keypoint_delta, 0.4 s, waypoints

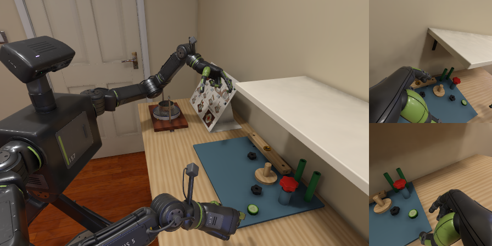R 121 527 418, 32 65 68, 90 1 -44, 28, tips 15 17 124, 15 76 125, 6 43 74, -10 40 66, -22 39 59. L 122 321 821, 7 64 -76, -100 -1 -10, 96, tips 15 9 124, 23 -103 125, 6 -104 125, -10 -41 66, -21 -39 60. Base. Camera 637, 0 50 87, 100 1 0

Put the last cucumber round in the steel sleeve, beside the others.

R552512553488531474501533456t500493500i499507500m500500500r500500500l500500500 L445519429565503501479502511t500475501i500523500m500521500l500500500 B500500500
